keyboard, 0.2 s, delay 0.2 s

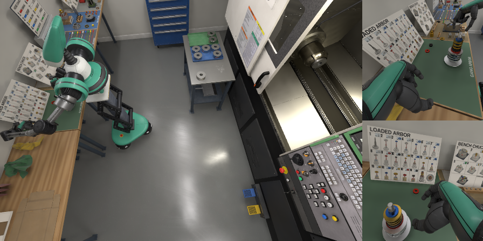R -1208 1162 892, -13 89 -43, -97 -3 22, 33, tips 15 13 125, 15 80 126, 6 43 75, -10 40 66, -21 39 59. L -1257 1159 514, 37 87 33, 67 -1 -74, 35, tips 15 -13 125, 15 -81 125, 7 -44 74, -10 -41 66, -21 -39 60. Base. Camera 1361, -2 90 43, 100 2 0

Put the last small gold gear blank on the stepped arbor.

R> a20 f24 w34 i3 q13 j1 L> x1
